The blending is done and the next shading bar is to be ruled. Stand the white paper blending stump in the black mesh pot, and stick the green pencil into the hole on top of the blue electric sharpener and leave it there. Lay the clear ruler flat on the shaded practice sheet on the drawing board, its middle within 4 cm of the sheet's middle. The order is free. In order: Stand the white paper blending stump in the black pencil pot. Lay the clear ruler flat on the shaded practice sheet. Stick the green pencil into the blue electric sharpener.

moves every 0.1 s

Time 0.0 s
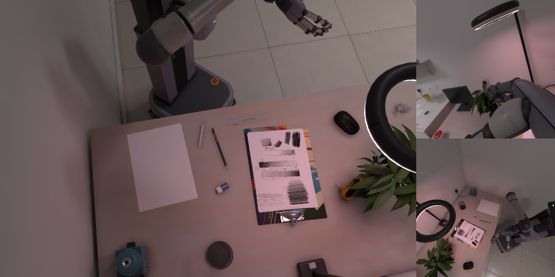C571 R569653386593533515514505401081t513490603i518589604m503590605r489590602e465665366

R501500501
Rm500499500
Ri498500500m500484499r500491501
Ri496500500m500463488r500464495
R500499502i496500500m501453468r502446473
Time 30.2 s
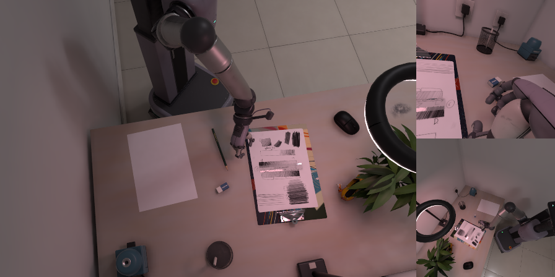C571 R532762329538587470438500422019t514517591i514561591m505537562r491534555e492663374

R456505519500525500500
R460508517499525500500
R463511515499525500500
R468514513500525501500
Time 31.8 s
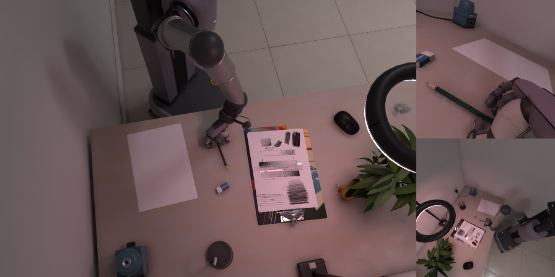C571 R509777337516587454405500468014t514521590i514558591m505537561r491534554e498671370

Rt500501500i500498500m500500499r500500499
R500503501i500499501m500500501r500500501
Ri500499500
R500501501t500503499i501496499m500500498r500500499
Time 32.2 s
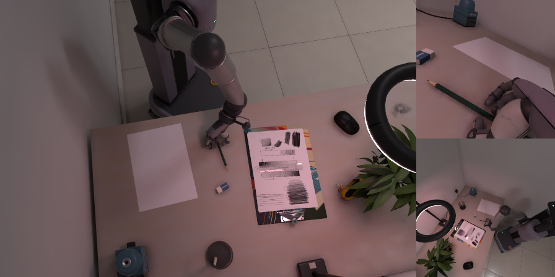C571 R509778337516587453405500468013t514521590i514557591m505537562r491534555e499672369

Rt500504499r500500498
Rm500500497r500500498
Rt500500501i500500501m500500502r500500502
Rt500503501i500497501
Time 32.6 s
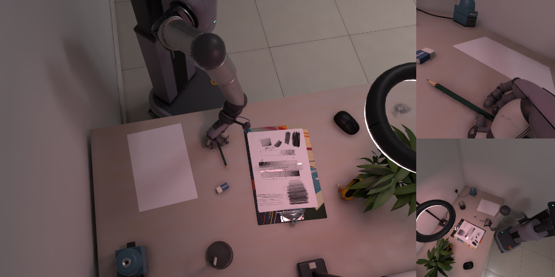C571 R509778337516587454405500468008t515524589i515553591m505537560r491534554e499672369

hold
Rt500503501i500496501
Rt499503501i500496501
Ri500496500
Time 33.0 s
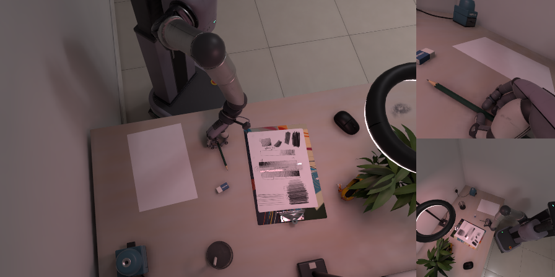C571 R509778337516587454405500468003t515527591i515549592m505537562r491534555e499672369

Rt499503500i500495500
Rt500503500i501495500
Rt500504500i501495500
Rt499500499i500499499
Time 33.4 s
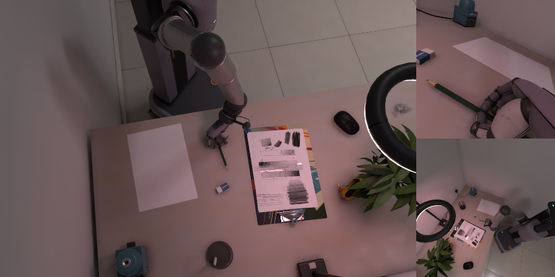C571 R509778337516587454405500468000t515529591i516545592m506537562r491534555e499672369

Rt499502498i500498498m500500499r500500499
Rt500503498m500500497r500500497
Rt500504499i501496499
Rm500500497r500500498
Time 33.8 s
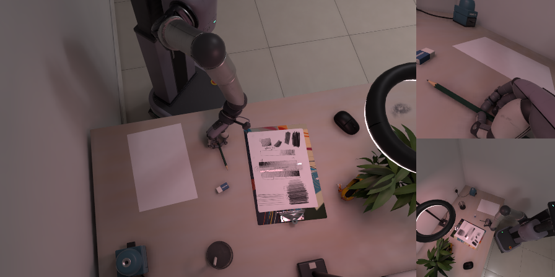C571 R509778337516587454405500468000t515529590i516545591m506537559r491534553e499672369

Rm500500497r500500498
Ri500497498r500500498
Rm500500497r500500498
hold
Rm500500498r500501498
R500499500
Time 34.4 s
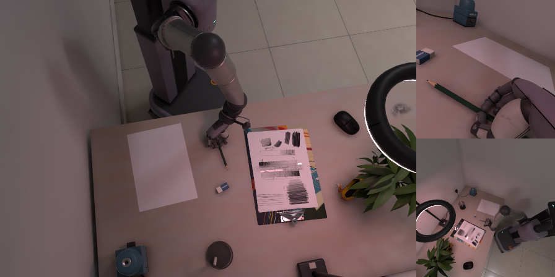C571 R509778337516587454405500468000t515529590i516545591m506537555r491534550e499672369

R500493500
R499485498
R497475496500500501500t500503499i500498499r500501499
R494467492501499503500t500502499m500500501r500501500
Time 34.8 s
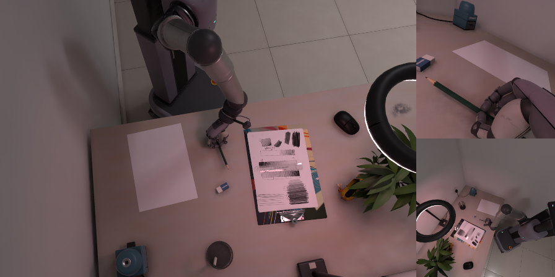C571 R509773336515587454405500468000t515529590i516545592m506537555r491535548e496669370

R490463487504496509500r500500501
R487461482506493514500m500500502
R484462478508491518500r500499502
R482463475508490520500
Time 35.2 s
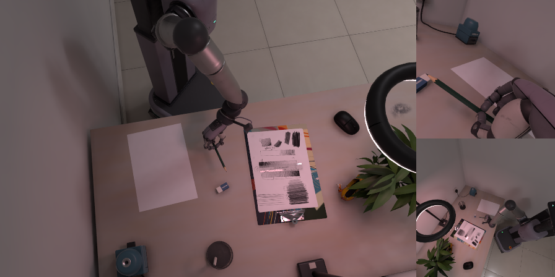C571 R504761330505592461409488460000t515529590i516545592m506537556r491535550e488662373

R480465471509489521500
R478466468509489521500
R476467465509489521500
R474468463509489521500t501503499i501497499
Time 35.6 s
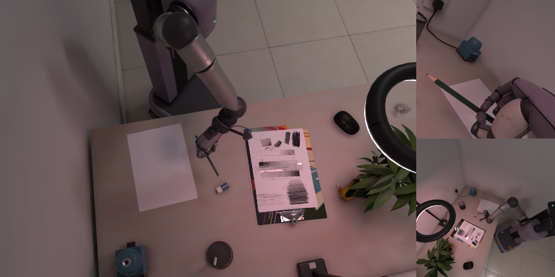C571 R496750319487595470420473447000t515529590i516545592m506537557r491535551e481659374

R472469461509489521500t501504499r500500499
R470469459509489521500t501504498i501496498m500500499
R469470457509489520500t500505498r500501498
R469472455509488520500i500495497m500500498
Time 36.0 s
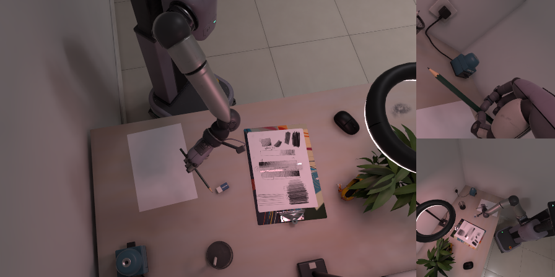C571 R486740306469592478435462434000t515530590i516545592m506537556r491535549e477658374

R468473454509488521500
R468474454509488521500
R467475453508489521500
R467477453508489521500
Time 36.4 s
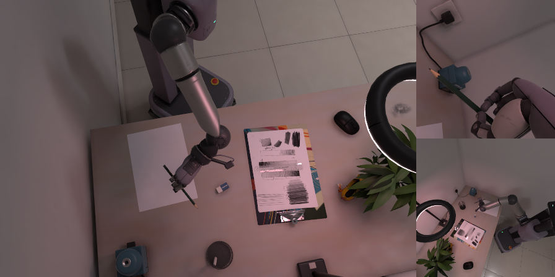C571 R474732290451585482454457423000t515530590i516545592m506537555r491535549e474661371

R467478453508489521500
R467480454509489521500
R468481454509488521500
R468483455509488521500
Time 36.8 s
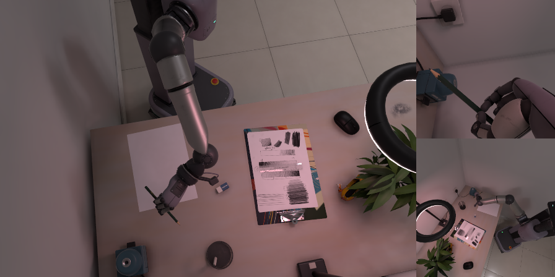C571 R463725274434573483474457413000t515530590i516545592m506537555r491535549e473665366

R469485457509488521500
R470486458509489521500
R472488460508489521500
R474490462508488520500
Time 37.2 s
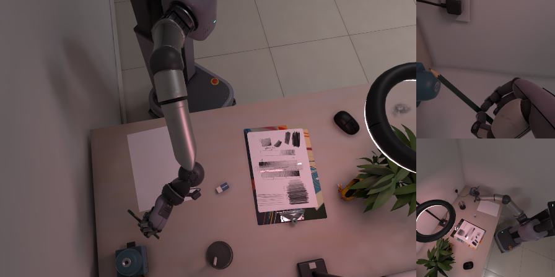C571 R453720260421558481495463407000t515530590i516545592m506537555r491535549e472673360

R475492465509488520500
R477493467509488520500
R479495470509488521500
R482497473508488521500
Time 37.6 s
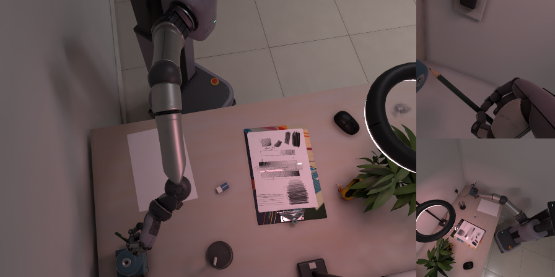C571 R445718249412541475515474405000t515530590i516544592m506537555r491535549e470682354

R484499477508488521500
R486502481508489519500
R489505485507491516500
R492507489505494511500
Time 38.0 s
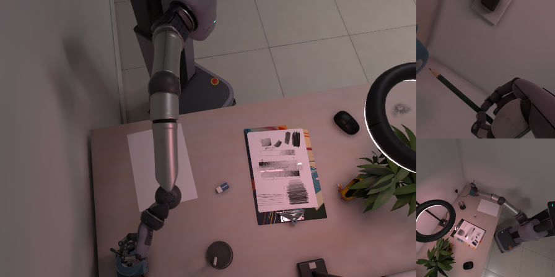C571 R440718242409525467530488406000t515530590i516544592m506537555r491535549e469689351

R495505494t501503499i501497498
Rm500500501
R499500500500499501500r500500501
R500499501m500500502
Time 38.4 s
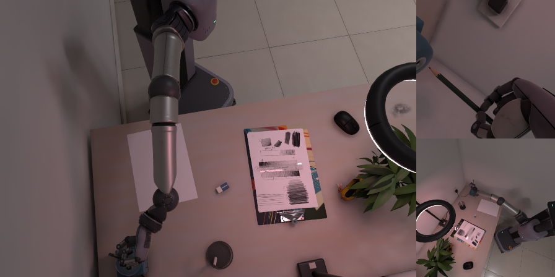C571 R439719240409522466533490406000t515530591i516545592m506537555r491535549e469692350

Rr500499502
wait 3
R501498502
hold
hold
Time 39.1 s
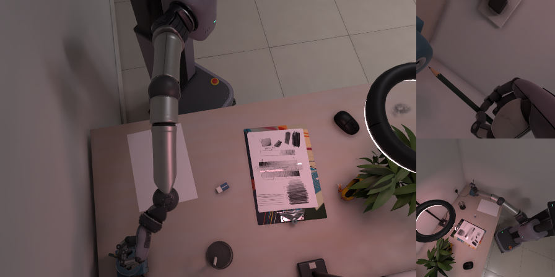C571 R439719240409522466533490406000t515530591i516545592m506537557r491535551e469692350

R500498502
hold
hold
R497500500501499500500
R494502498502497499500
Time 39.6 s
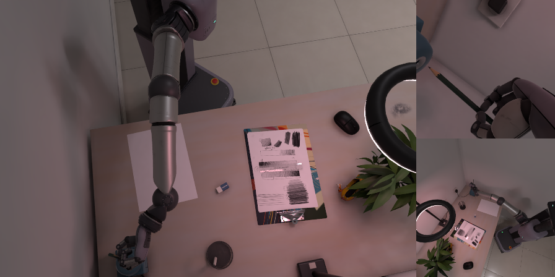C571 R439719240409522465533491406000t515530591i516545592m506537557r491535551e469692350

R492504496503495498500
R491504495504494498500
R493506495504494498500
R494507495503495498500
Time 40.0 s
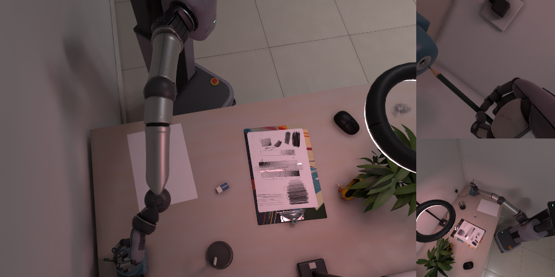C571 R436721238412526461539494408000t515530591i516544592m506537557r491535551e465693350

R496509497502496499500
R498510499
R500511501
R501512501
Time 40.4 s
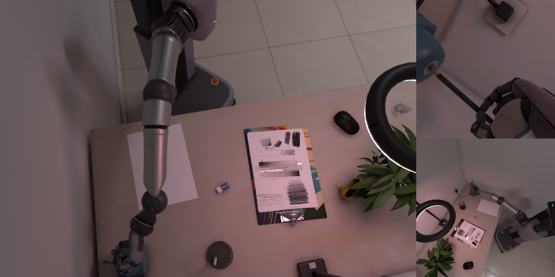C571 R436725237413527459541495409000t515530591i516544592m506537557r491535551e464696349

R501512501
R501512501
R501511502
R501510502
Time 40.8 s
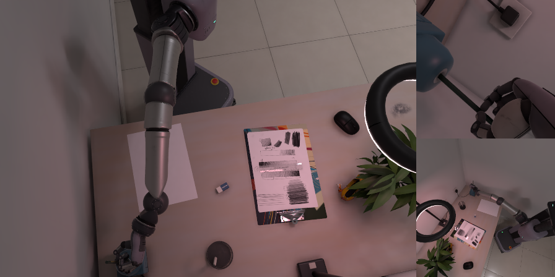C571 R436729237413527459541495409000t515530591i516544592m506537557r491535551e465698349

hold
R501503501
hold
hold
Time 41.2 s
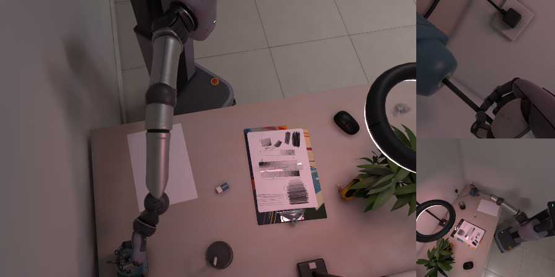C571 R436731237413527459541495409000t515530591i516544592m506537557r491535551e465699349

hold
Rt500502499i500498499
Rt500501500i500499500
Rt500499500i500501500
Rt500498500i500502500
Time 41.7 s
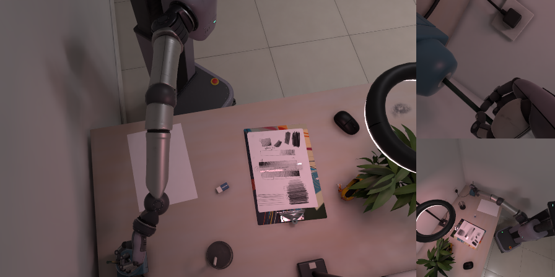C571 R436731237413527459541495409000t515529591i516545592m506537557r491535551e465700348

Rt500496500i500504500
Rt500494500i499508500m500500501r500500501
Rt499487500i498515499m500500503r500499503
Rt498488500i498515499m500500504r500499503
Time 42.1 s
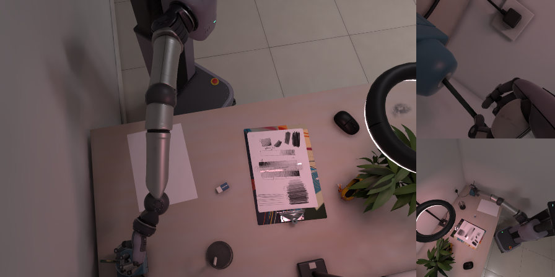C571 R436731237413527459541495409010t515523591i515553592m506537558r491534552e465700348

Rm500500504r500500503
Ri499505500r500500502
hold
hold
R501498502m499500501
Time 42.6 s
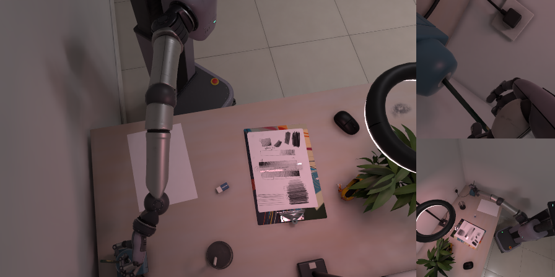C571 R436731237413527459541495409024t513514591i514564591m506537562r491534555e465700348

R506496505
R513493508
R522488512
R528484515
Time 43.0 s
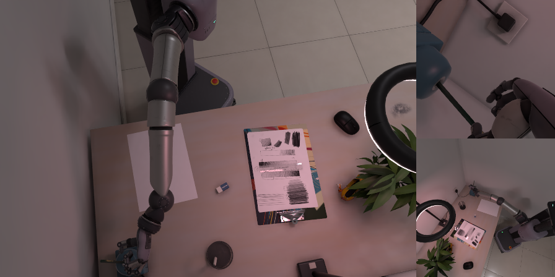C571 R441729239413527459542495409024t513514591i514564591m505537562r491534555e467695349

R533479518
R536477519
R536477519
R534478518
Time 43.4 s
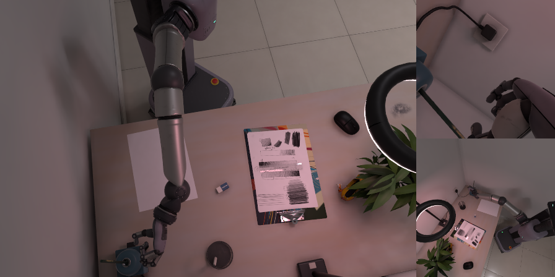C571 R452722245413527459542495409024t513514591i514564591m505537562r491534555e472684353

R529481515
R524485513
R516490509
hold
